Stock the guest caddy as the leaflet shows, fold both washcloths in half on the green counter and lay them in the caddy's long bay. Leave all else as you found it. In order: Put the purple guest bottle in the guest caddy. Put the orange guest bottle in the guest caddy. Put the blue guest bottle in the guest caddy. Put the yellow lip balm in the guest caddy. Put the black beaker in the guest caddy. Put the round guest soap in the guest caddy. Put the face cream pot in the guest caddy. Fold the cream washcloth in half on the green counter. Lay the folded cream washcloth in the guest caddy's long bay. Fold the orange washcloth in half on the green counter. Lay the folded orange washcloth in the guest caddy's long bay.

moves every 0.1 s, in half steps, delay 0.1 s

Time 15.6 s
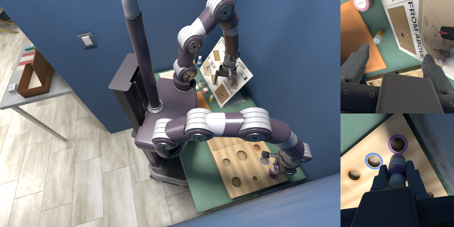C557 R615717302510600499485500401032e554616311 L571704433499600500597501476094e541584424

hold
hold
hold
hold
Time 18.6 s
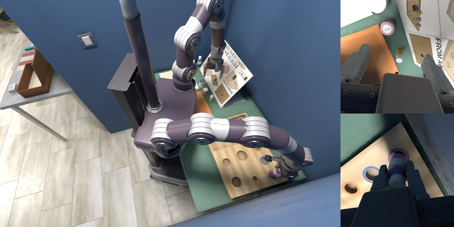C557 R621726300510599499486500401032e559628310 L556704451500600500597500476094e533583434

R497524497
R497526499
R497524499
R498516501
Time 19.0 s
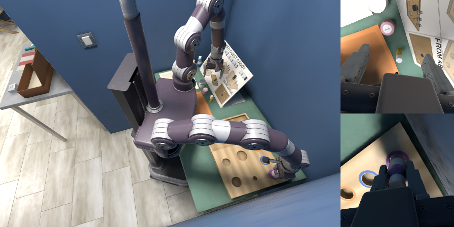C557 R621732300510599499486500401032e560632310 L556704451500600500597500476094e533583434

hold
hold
hold
R497498499500500500516 L489500523500492500500
R497496499 L478502549500486500500
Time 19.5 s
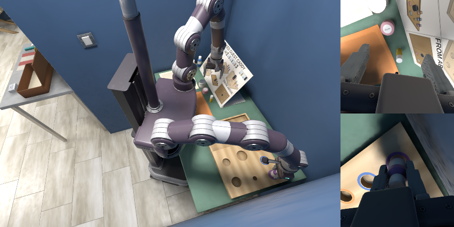C557 R621733300510599499486500401032e560633310 L556704451500600500597500476094e533583434

R497492499 L468504574500484500500
R498486501 L462504589502484499500
R493466498 L460506594503488501500
R482446496500502500500 L460508594501494502491
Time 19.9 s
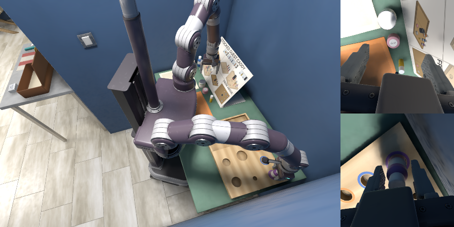C557 R621732300510599499486500401048e560632310 L550705465501600499599499487094e530585442

R452438490500504500500 L458508594
R422440486500506500500 L458510594503502501484
R401448481500508500500 L458512594503506501500
R397458480501508502500 L460514594503508501489
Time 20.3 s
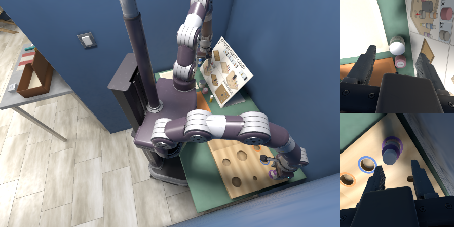C557 R612720299511599498483500401048e554617309 L542707485500600499599500489069e526590454

R394466479501506502500 L460518594503508501500
R392470478501504502500 L460522594503508501500
R390474479501500504500 L463530590503508501500
R388476480501496504500 L464536582503506501500
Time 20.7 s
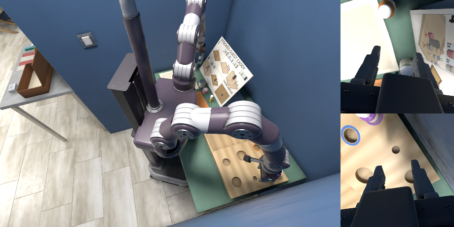C557 R591713295511599498479500402048e541602307 L534711505500600499599500483058e522597466

R391478481500492504500 L475538558502506499500
R390480479500490504500 L485536533
R387482478501490504500 L492522514503502501500
R387484478501490504500
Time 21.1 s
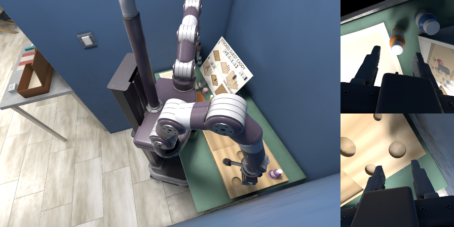C557 R568708291510599499484500401048e528591305 L529719518500600499598499479058e520607476

R389486477500492504500
R390488479500494506500
R388488480500496506500
R388488480
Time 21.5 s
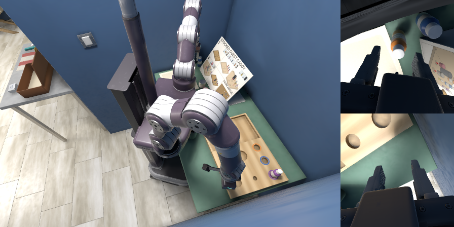C557 R545704286509600500490501400048e514585303 L529720518500600500598500479058e520608476

R388490480500502504500
R387490478500506504500
R387492478500512506500
R387492478500520506500
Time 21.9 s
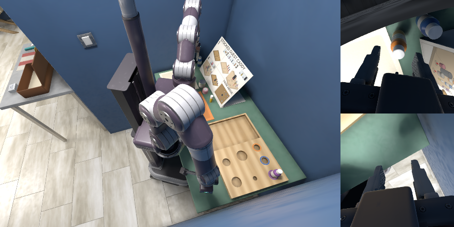C557 R522702283507600500489501401048e500581304 L529720518500600500598500479058e520608476

R387494478500526506500
R387496478500530506500
R390498479500534506500
R388498480500536506500
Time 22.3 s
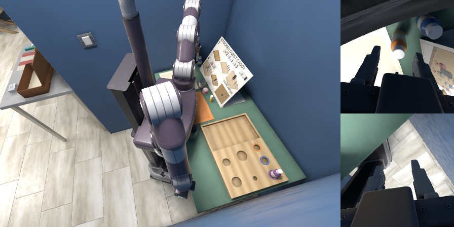C557 R500700278505600500473501404048e489579306 L528720518500600500598500479058e520608476

R391498481502536506500
R390500479502538506500
R389502477502536506500
R390504479502532506500
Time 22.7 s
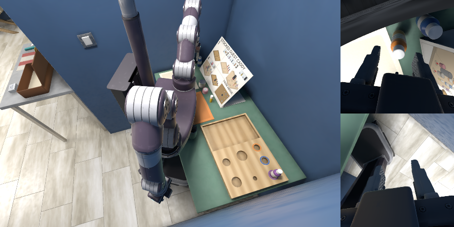C557 R477700274504600499448501414048e481580304 L528720518500600500598500479058e520608476

R389510481502526506500
R393516482502524506500
R418522486502516506500
R445524488501510504500
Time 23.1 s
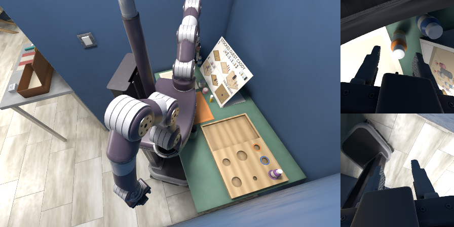C557 R455702270502600500432501427048e470583298 L528720518500600500598500479058e520608476

R472518493
hold
hold
hold
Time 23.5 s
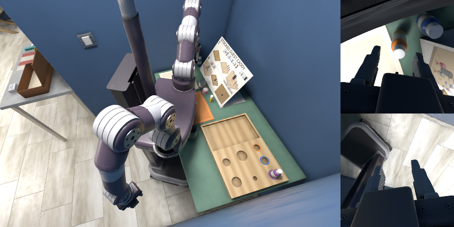C557 R447705269501600500429501430048e465586294 L528720518500600500598500479058e520608476

hold
hold
R503502497 L503498497
hold
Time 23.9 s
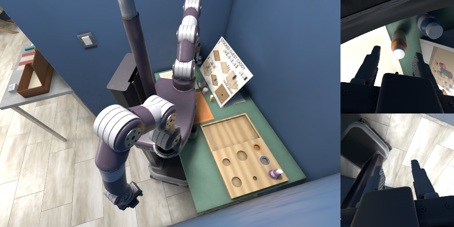C557 R447705269501600500429501430048e465585294 L528720518500600500598500479058e520608476

R503500497
hold
hold
L503514497500500500493
L506532498500500500490
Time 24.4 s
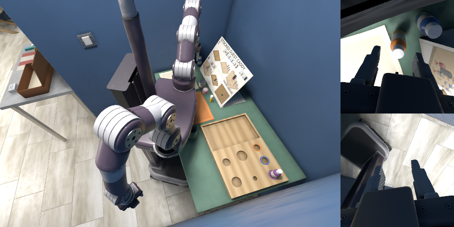C557 R448705269501600500429501430048e466586294 L529720518500600500598500479058e520608476

L506548498
L504552499
L501546497
L502532499502500499496
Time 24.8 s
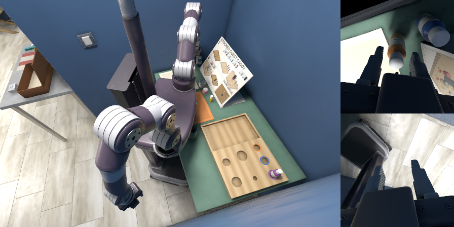C557 R448705269501600500429501430048e465586294 L529729518500600500598500479048e521615480

L501518497
L501506497500500500483
L499502498
hold
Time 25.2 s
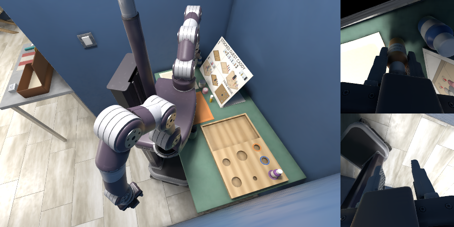C557 R448705269501600500429501430048e465586294 L529734518500600500598500479033e522618481

L501502497
hold
hold
L505476490
L511452477500502500500
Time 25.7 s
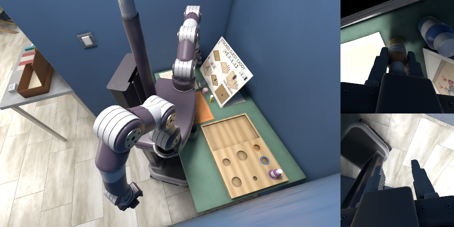C557 R448705269501600500429501430048e465586294 L529734518500600500598500479032e522619481

L522440451500510500500
L536444423500516500500
L543452408500520500500
L545462402498520501500
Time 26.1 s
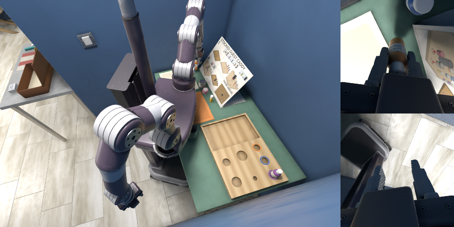C557 R448705269501600500429501430048e465586294 L535723506500600501596501471032e524607473

L545472402497524499500
L546476400497528499500
L547478397497530499500
L546478400498532501500
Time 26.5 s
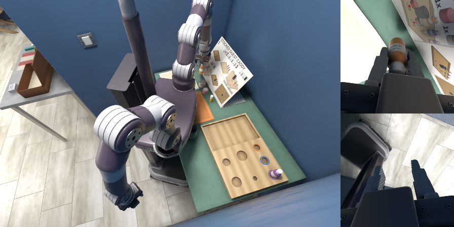C557 R448705269501600500429501430048e466586294 L544717485500600501589501455032e530597461

L544482401498534501500
L545484402497536499500
L543486408497536499500
L541488410497538499500
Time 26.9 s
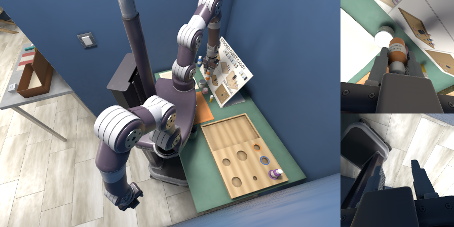C557 R448705269501600500429501430048e465586294 L554713465500600501575501434032e537592448

L539490415497538499500
L538490418497538499500
L537492420498538501500
L537492420498538501500
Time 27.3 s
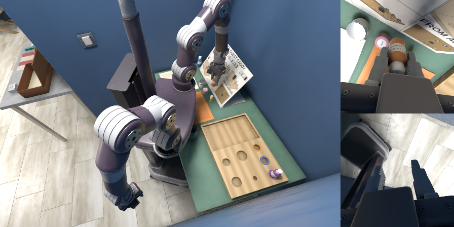C557 R448705269501600500429501430048e465586294 L561711448500600501555501416032e542589436

L537492422497538499500
L537494422497538499500
L537494420499538498500
L537494420499538498500
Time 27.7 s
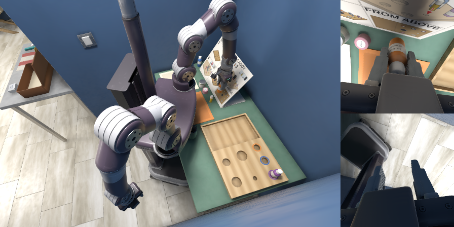C557 R448705269501600500429501430048e465586294 L569710431499600501530501405032e546588426

L540494417497538499500
L541496415498538501500
L541498410498538501500
L545498407498538501500
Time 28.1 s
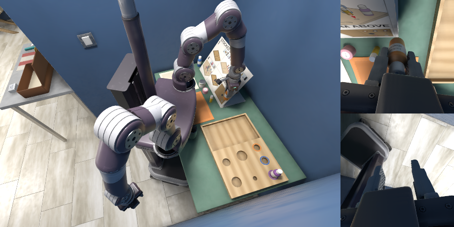C557 R448705269501600500429501430048e465586294 L577709414500600501503501400032e549588415

L546498404497536499500
L546498400497534499500
L547500397497532499500
L547502397498530501500
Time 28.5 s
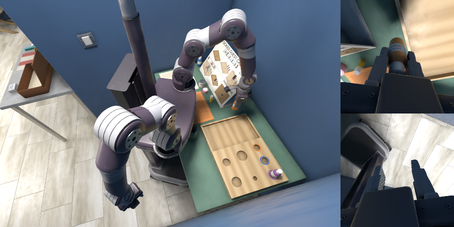C557 R448705269501600500429501430048e465586294 L586709394500600501478501403032e553591403

L547504397498528501500
L547506397497526499500
L548508399497522499500
L548508399497520499500
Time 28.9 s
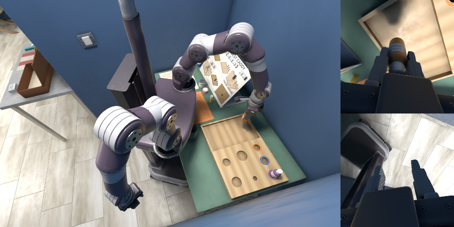C557 R448705268501600500429501430048e465586294 L596710372499600501459501409032e557597391

L548512399497518499500
L546518400497518499500
L545526402499516498500
L541534410499514498500
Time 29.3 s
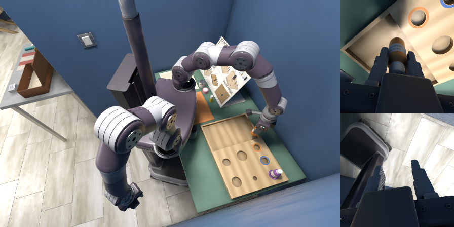C557 R448705268501600500429501430048e465586294 L606713351499600501447500415032e563608380

L533538433497510499500
L519538459
L509524484
hold
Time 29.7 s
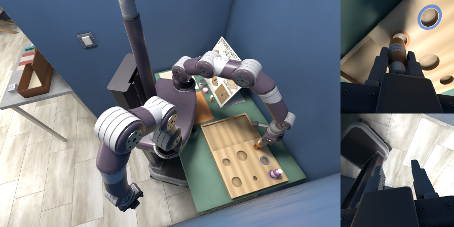C557 R448705268501600500429501430048e466586294 L611721339499600501443500418032e567621371

hold
L498498501
hold
hold
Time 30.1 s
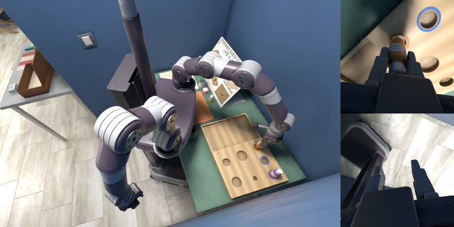C557 R448705268501600500429501430048e465586294 L612722339499600500443500418032e567623371

L500498504
L498498505
hold
hold
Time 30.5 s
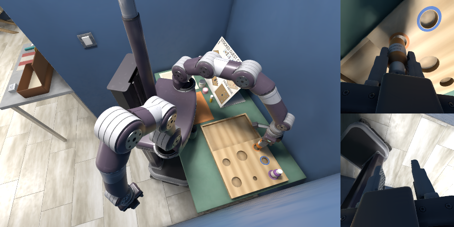C557 R448705268501600501429501430048e465586294 L611722339499600500443500418032e567623371

hold
L496502501
L494508500
L493510498
L494510500
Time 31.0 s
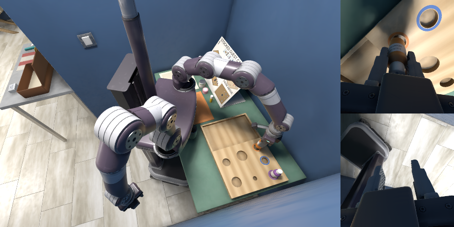C557 R448705268501600501429501430048e465586294 L611723339499600500443500418032e567623371

L494512500
L496516501
L498520501
L499522503
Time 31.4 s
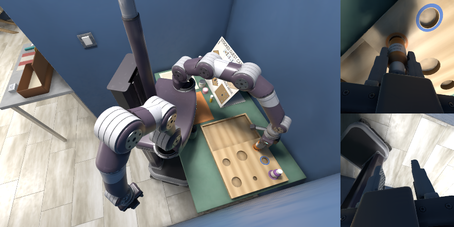C557 R448705268501600501429501430048e466586294 L610726338499600500443500418032e567625370

L499522503
L499522503
L499514503
hold
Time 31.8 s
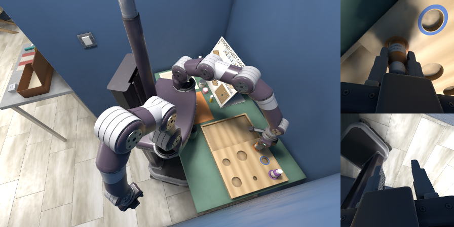C557 R448705268501600501429501430048e466586294 L610731338499600500443500418032e568628369

hold
L501498502500502500516
L501496502
L499494503
L499488503
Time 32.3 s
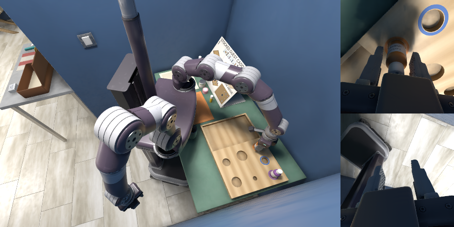C557 R448705268501600501429501430048e465586294 L610731338499600500442500418048e568629369

L496468508499498498500
L494446517499496498500
L483438547499490498500
L473442578500486500500
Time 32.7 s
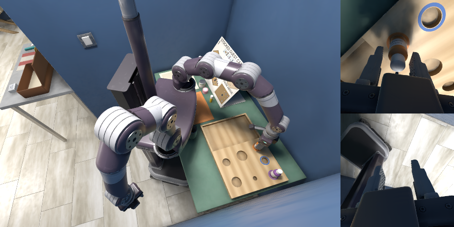C557 R448705268501600501429501430048e466586294 L609725340500600500443500418048e567623371

L465454596500482500500
L463462603499478498500
L462472604499476498500
L462476606500474500500
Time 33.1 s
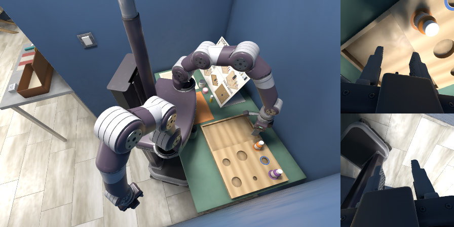C557 R448705269501600501429501430048e466586294 L603715358502600499454500411048e562607382

L464480605500472500500
L463480607499470498500
L462484606499468498500
L462486606501464497500
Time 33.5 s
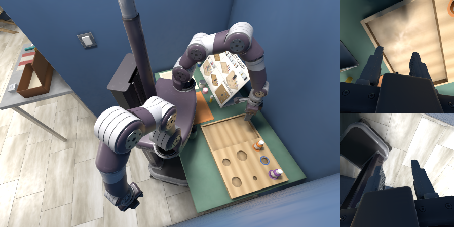C557 R448705268501600501429501430048e465586294 L595711379504600498473499404048e557596394

L464488605502462499500
L466488600502464499500
Re501500502 L467490595501464497500e485478550
L468492593501462497500
